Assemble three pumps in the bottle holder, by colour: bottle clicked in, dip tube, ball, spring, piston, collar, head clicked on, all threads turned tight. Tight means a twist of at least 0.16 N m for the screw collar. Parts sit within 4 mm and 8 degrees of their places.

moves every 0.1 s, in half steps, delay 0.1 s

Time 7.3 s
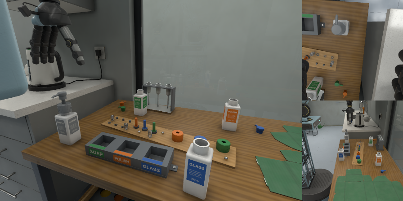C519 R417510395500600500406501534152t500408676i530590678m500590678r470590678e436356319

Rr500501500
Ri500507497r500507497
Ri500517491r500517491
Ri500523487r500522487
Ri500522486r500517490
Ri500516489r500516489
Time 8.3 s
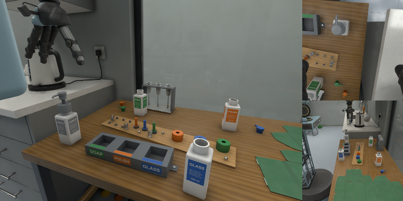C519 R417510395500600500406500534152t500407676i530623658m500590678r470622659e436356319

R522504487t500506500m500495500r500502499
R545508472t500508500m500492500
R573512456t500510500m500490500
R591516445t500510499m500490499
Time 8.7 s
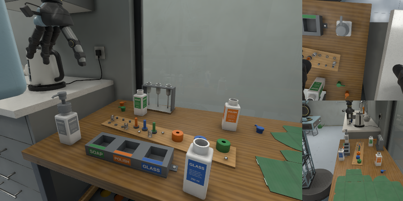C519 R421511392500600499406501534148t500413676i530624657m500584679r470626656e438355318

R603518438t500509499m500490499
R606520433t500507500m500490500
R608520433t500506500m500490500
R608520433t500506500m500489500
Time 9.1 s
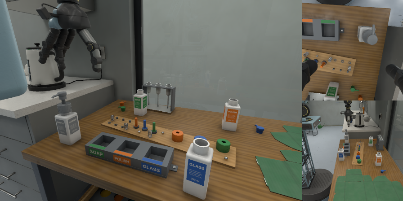C519 R444515378500600500406500534122t500425676i530624657m500570678r470625657e451351311

R608520435t500507500m500489500
R608518435t500508499m500489500
R608520433t500508499m500489500
R608520433500502498500t500509500m500489500
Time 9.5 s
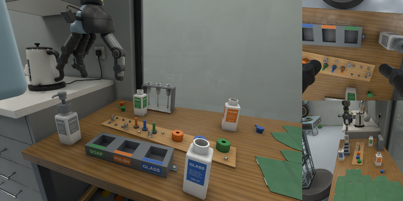C519 R463519366500600500406500534103t500432676i530624657m500558678r470625657e459349308

R608520435t500509500m500489500e546500486
R606520435t500509500m500488500
R606520433t500509500m500489500
R608520433t500509500m500495500
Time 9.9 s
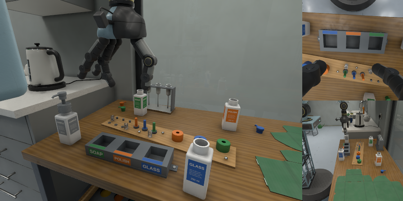C519 R486523352500600500406500535079t500442676i530624657m500544678r470625657e470349305

R606518435t500509500m500496500
R604518435t500510500
R604518435t500511500
R602518436t500504500i500499501m500492499r500499501
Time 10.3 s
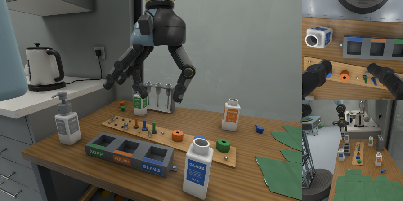C519 R507527339500600500406500535063t500452676i530624657m500538678r470625657e485351300

R591518443t500516497i500497503m500473492r500497503
R576514453t500502500i500501500m500501500r500499500
R552508469t500503500i500501499m500505501r500501499
R532506480t500498501m500515504
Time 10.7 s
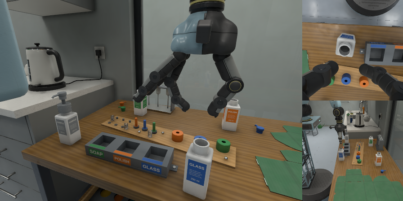C519 R526531327499600500406499535035t500463675i530623658m500522674r470623659e499354294

R513502492
R504500497
hold
hold
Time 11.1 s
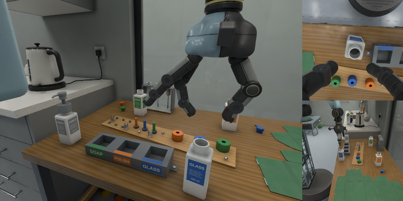C519 R531532324500600500406500535052t500461676i530624657m500536678r470625657e501354293

hold
R496528501
R494554501
R492564503
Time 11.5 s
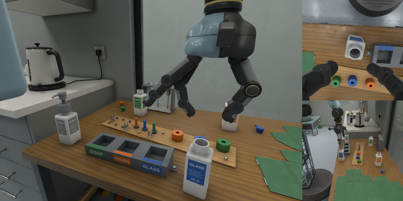C519 R530535324500600500406500535052t500461676i530624657m500536678r470625657e505358297

R494552503
R494530499
hold
hold
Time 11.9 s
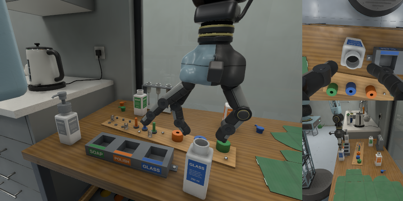C519 R529544324500600500406500535052t500461676i530624657m500536678r470625657e509363302

hold
R500520500
R500540502
R500542502
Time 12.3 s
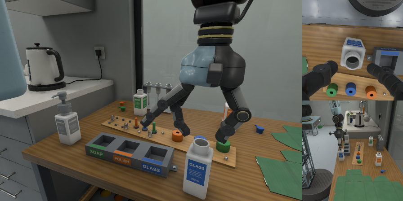C519 R529545324500600500406500535052t500461676i530624657m500536678r470625657e509364303

R500528502
R498512498
hold
hold
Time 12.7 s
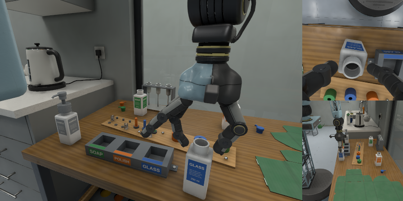C519 R529552324500600500406500535052t500461676i530624657m500536678r470625657e513369308

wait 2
R502502500t500503500m500496500
Rt500505500m500494500
R500502500
Rt500505500m500494500
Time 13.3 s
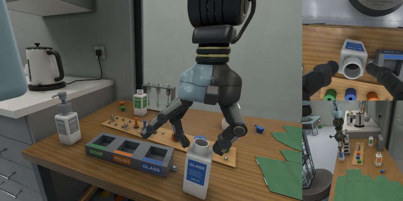C519 R529552324500600500406500535047t500463676i530624657m500533678r470625657e513369308

Rt500505500m500494500
Rt500505500m500494500
Rt500505500m500494500
Rt500503499i500500501m500494498r500499501
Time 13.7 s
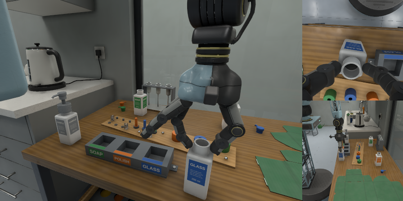C519 R529552324500600500406500535036t500469676i530624657m500527679r470625657e513369308

Rt500510497i500497503m500483494r500496504
R500496502t500517494i500493506m500473489r500493506
R497472505t500520493i500493506m500472488r500491507
R487444512t500517495i500492506m500476491r500490508
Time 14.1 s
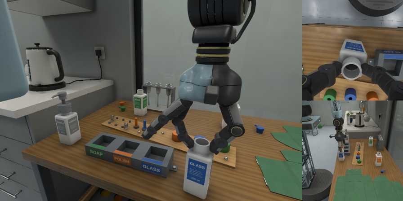C519 R529551325500600500406500535029t500471675i530620661m500523677r470619662e513369308

R468424529496496499500t500510497i500492506m500485495r500493505
R446422550492492497500t500508498i500492506m500487496
R427442568489490495500t500510497i500492505m500483494r500498501e404464521
R415468576489490495500t500512496i500492505m500480493r500497502e430486532
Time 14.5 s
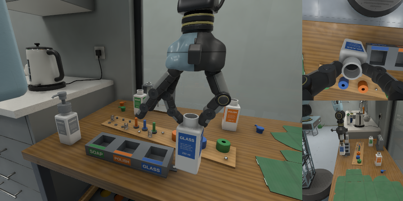C519 R521537332502600497405503532029t500471675i530611668m500524678r470609670e499359305

R418496578490490497500t500515496i500492505m500478492r500496503e450506547
R423512575492490499500t500516495i500492505m500475490r500496502e458518560
R441524554494492499500t500515495i500493504m500477491r500499500e469524557
R464524533t500509497m500486495r500500499e482522545
